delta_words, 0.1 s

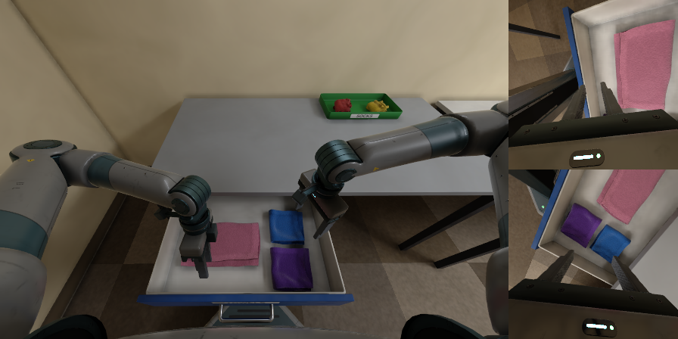R 166 531 257, -1 100 0, -40 0 92, 93. L -141 584 140, -1 95 -31, 0 31 95, 37. Base. Head 0 49. Camera 1420, 0 75 66, 100 0 0

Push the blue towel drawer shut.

R right 51 up 8 away 10 ccw 9 open 5 L right 40 down 4 near 32 tipnear 2 tipright 1 close 4 B500500500
